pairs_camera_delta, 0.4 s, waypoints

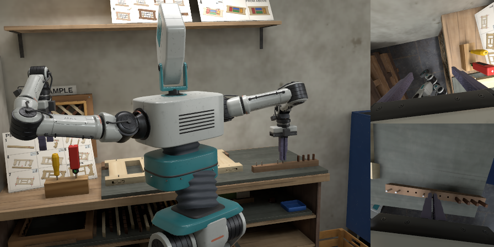R 501 176 1882, 4 98 19, 97 -8 21, 5. L -528 73 1398, 4 98 19, -17 -18 97, 128. Base. Camera 620, -4 -98 -19

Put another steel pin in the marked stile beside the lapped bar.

R: position x=-3 y=-29 z=-5 grip=-5 | base forward=+0 left=+0 turn_left=+0.0
